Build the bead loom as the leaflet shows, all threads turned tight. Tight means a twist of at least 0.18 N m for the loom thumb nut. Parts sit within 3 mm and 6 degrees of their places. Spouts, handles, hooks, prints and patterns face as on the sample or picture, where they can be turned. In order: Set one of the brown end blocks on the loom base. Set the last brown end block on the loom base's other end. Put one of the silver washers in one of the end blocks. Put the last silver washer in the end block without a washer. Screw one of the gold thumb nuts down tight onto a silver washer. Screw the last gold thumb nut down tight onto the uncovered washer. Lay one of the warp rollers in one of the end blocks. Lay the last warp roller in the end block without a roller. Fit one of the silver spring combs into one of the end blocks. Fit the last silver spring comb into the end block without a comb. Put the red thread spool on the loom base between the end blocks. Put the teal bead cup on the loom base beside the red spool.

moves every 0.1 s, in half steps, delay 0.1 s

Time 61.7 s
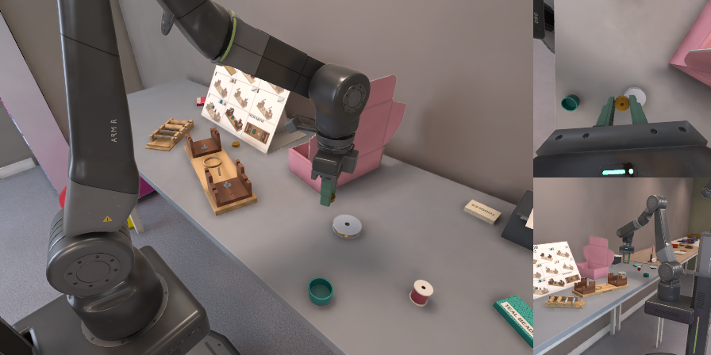C536 R527603372500600500538500593026e455489350

R387490552500418500500
R389490559502418501500
R395490568500420503500
R399492573500424503500
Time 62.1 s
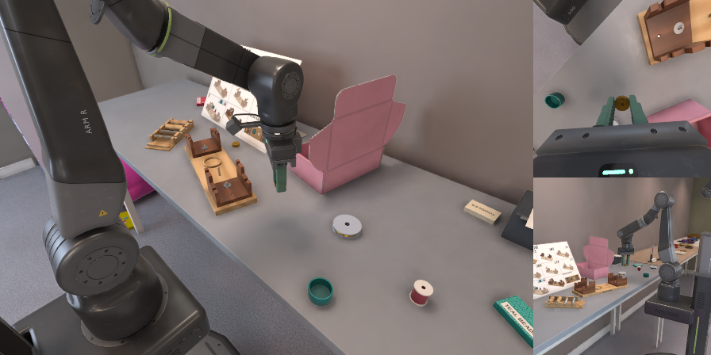C536 R502601383501600500476500597026e438485346

R401496577502428501500
R406500578502434501500
R416510570502446501500
R430526561502458501500
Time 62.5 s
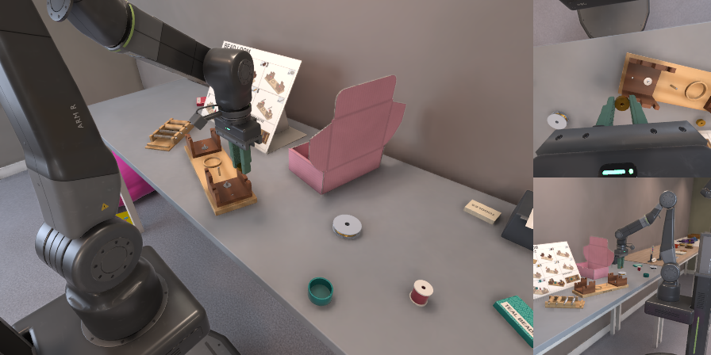C536 R480600399501600500428501570026e431484345

R457544540502470501500
R479554519499482502500
R494552505
R500540503
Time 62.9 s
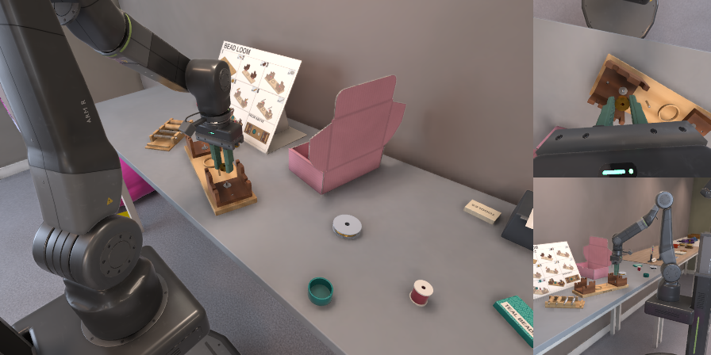C536 R469609408500600500414500550026e432486353

R500522500
hold
hold
hold
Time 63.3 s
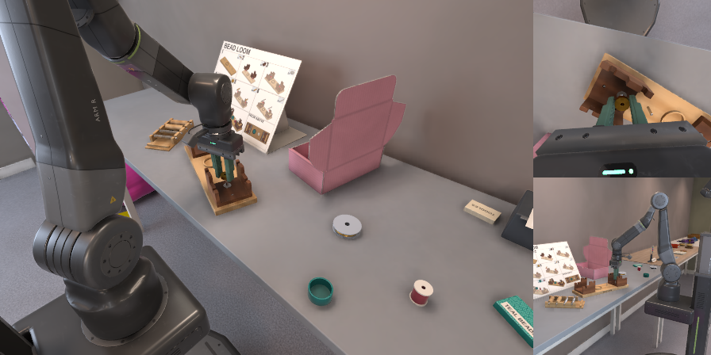C536 R469614409500600500413500550026e434487358

hold
hold
R504500498
hold
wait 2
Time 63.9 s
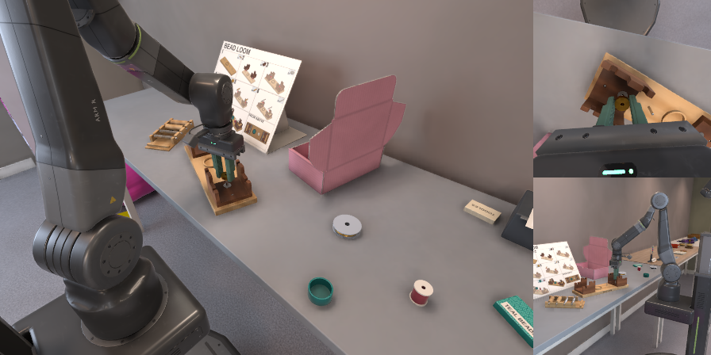C536 R470615408500600500414500550026e434487358

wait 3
R500502500
R500506500
R498508499
R498508499
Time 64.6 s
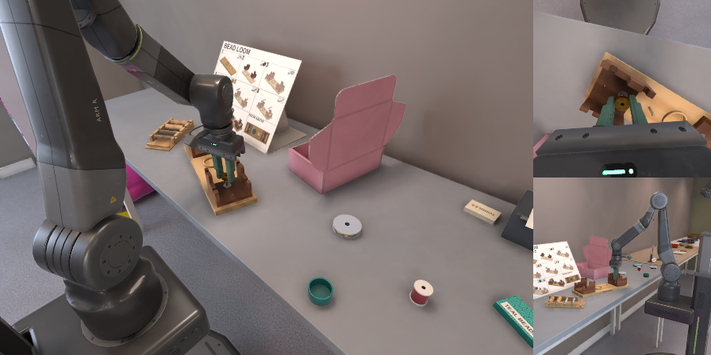C536 R470616409500600500414500550026e434487359

R500508500
R500508500
R500508500
R498508499
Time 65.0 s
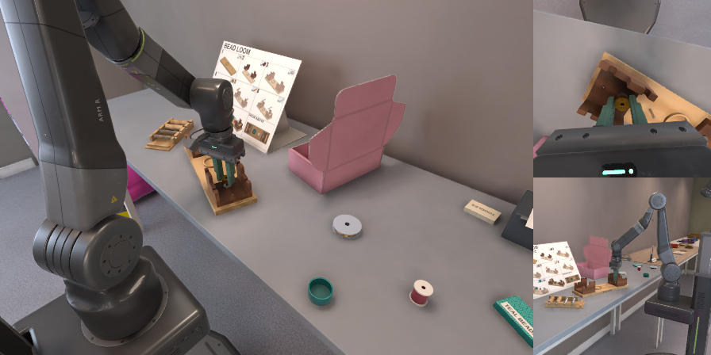C536 R470618409500600500414500550026e435488361

R498510499
R500514500
R500508500
R500500500
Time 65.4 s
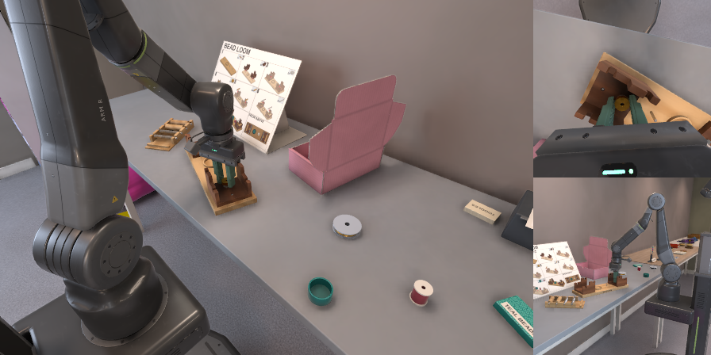C536 R469619409500600500414500550026e436488362

hold
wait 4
R500500500501524498500
R500500500503554500500
R500500500502580501500
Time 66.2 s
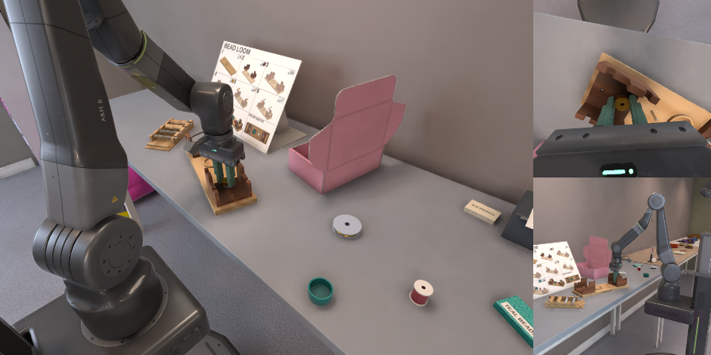C536 R469619409500600500421500561026e435488362

R500500500500598500500
R500500500500606500500
R502500501500608500500
R502500501500610500500
